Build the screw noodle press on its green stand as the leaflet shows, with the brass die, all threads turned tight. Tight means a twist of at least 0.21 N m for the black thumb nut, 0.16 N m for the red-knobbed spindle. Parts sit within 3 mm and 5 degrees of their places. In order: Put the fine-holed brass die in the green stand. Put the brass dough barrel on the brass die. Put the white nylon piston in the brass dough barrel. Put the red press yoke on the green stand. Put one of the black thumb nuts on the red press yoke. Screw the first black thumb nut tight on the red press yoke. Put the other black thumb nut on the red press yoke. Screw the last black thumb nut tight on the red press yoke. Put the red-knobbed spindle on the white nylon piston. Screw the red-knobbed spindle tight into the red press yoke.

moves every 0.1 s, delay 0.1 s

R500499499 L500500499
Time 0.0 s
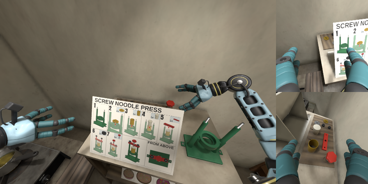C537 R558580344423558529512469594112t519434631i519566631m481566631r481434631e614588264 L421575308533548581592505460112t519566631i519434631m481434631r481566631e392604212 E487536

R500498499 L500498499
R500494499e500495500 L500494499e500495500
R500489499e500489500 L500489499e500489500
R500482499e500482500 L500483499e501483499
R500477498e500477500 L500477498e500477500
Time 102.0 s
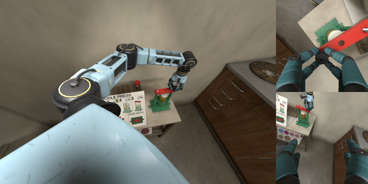C555 R630575234489558581589469534112t519434631i519566631m481566631r481434631e585582148 L563626349500600500414500551008t519511630i519487630m481489630r481512630e486561342 E549554

L498499500500567500500i500507497r500494498
L498499500500570500500t499496499i500507497m500507497r500494498
L498499500500571500500
L498499500500571500500i500506498m500506498r500495498
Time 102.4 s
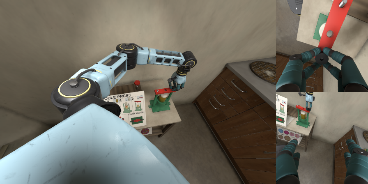C555 R630575234489558581589469534112t519434631i519566631m481566631r481434631e585582147 L563626349500600500471500596004t519509630i519489630m481491630r481509629e486561342 E549554

L498499500500571500500t500498499i500505498m500505498r500497499
L498499500500571500500i500504499m500504499r500498500
L498499500500571500500t500499500i500503499m500503499r500499500
L498499500500571500500i500502500m500502500r500499500e502496499
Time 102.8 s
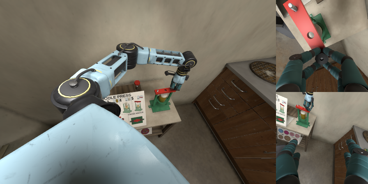C555 R630575234489558581589470534112t519434631i519566631m481566631r481434631e585582147 L563626349500600500549500587004t519510630i519489630m481490630r481509630e487560342 E549554

L498499500500572500500t499500500r500500499
L498499500500572500500i500501500m500501500r500501500
L498499500500571499500t499500500
L498499500500571499500m500499500
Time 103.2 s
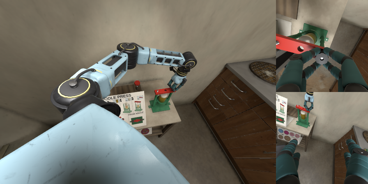C555 R630575234489557581589469534112t519434631i519566631m481566631r481434631e584583148 L563627349499600500597501525006t519511631i519489631m481490631r481510630e487560342 E549554

L498499500500571499500i500499500r500501501
L498499500500571500500t499500500
L498499500500571500500
L498499500500571500500
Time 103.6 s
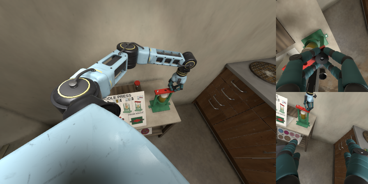C555 R630575234489558581589470534112t519434631i519566631m481566631r481434631e584583147 L563627349500600500585500448007t519511631i519488631m481490631r481511631e487560342 E549554

L498499500500571500500
L498499500500571500500
L498499500500571500500
L498499500500571500500
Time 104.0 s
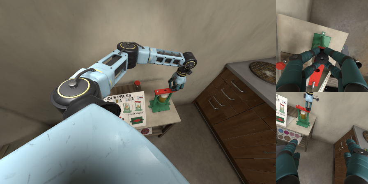C555 R630575234489558581589469534112t519434631i519566631m481566631r481434631e584583147 L563627349499600500522500402007t518511631i519488631m481489631r481511631e487559342 E549554

L498499500499571500500
L498499500499572500500
L498499500500572500500
L498499500500571500500
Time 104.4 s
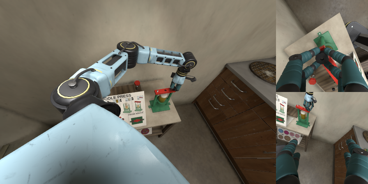C555 R630575234489558581589470534112t519434631i519566631m481566631r481434631e584583147 L563627349499600500444500417007t518511631i519488631m481489631r481511631e487559342 E549554

L498499500500567500500
L498499500500549500500
hold
hold
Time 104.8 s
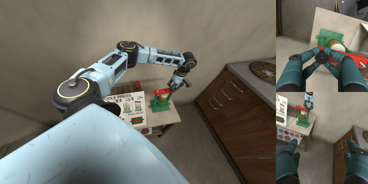C555 R630575234489558581589469534112t519434631i519566631m481566631r481434631e584583148 L563627349500600501404500471007t518511631i519488631m481489631r481511631e487559342 E549554

hold
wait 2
Lt500501500i500499500m500499500r500502500
Lt500505500i500495500m500495500r500506500
Lt500510500i500491500m500490500r500510500
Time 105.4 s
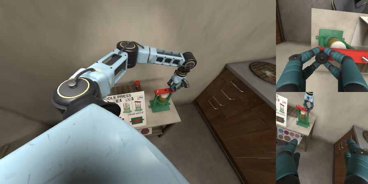C555 R630575234489558581589469534112t519434631i519566631m481566631r481434631e584583148 L563627349500600501403500475008t519512631i519487631m481488631r481512631e487559342 E549554

Lt500510500i500490500m500489500r500510500
L499500500t500507500
hold
hold
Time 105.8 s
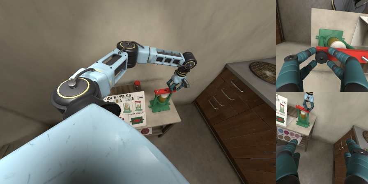C555 R630575234489558581589469534112t519434631i519566631m481566631r481434631e585583147 L563626349500600501403500475029t519522631i519478631m481478631r481522631e487559342 E549554

hold
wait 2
L498499500500478500500
L498499500500456500500e502497500
L498499500500438500500
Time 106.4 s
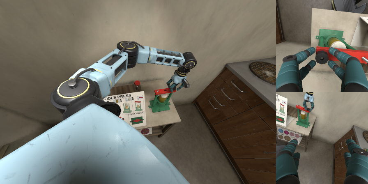C555 R630575234489558581589469534112t519434631i519566631m481566631r481434631e585583147 L563627349500600501406500465030t519523631i519477631m481477631r481523631e487559342 E549554

L499499500500431499500
L499499500500429499500
L499500500500429499500
L498500500500429500500
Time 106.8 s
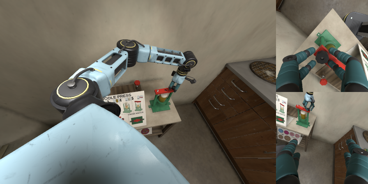C555 R630575234489558581589469534112t519434631i519566631m481566631r481434631e585582147 L563625349500600500457500410030t519523631i519477631m481477631r481523631e487558342 E549554

L498500500500429500500
L498500499500428500500
L499499499500428500500
L499499500500428500500
